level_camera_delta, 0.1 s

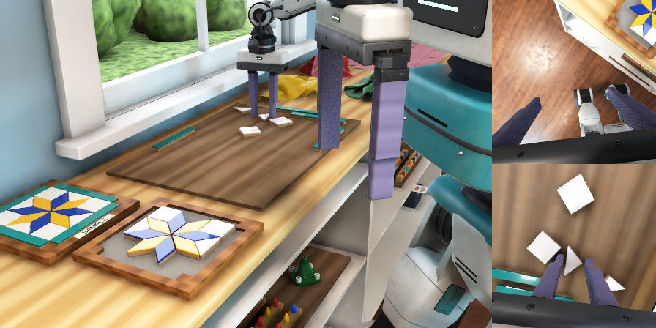R 36 456 1430, 0 100 0, -90 0 43, 40. L 109 233 559, 0 100 0, -22 0 97, 128. Base. Camera 485, -1 39 92, 100 2 0

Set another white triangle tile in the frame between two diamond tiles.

R500500500500500500484 L500500500 B500500500
